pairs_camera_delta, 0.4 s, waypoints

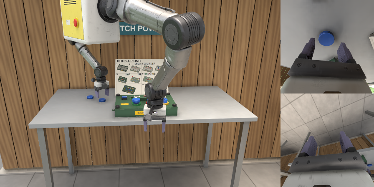R 64 152 1027, 0 95 33, -99 -4 11, 67. L -279 9 1692, 0 95 33, 80 -20 57, 67. Base. Camera 614, 0 -94 -33

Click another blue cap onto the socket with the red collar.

R: position x=+0 y=+0 z=+0 | L: position x=-2 y=+33 z=+11 | base forward=+0 left=+0 turn_left=+0.0
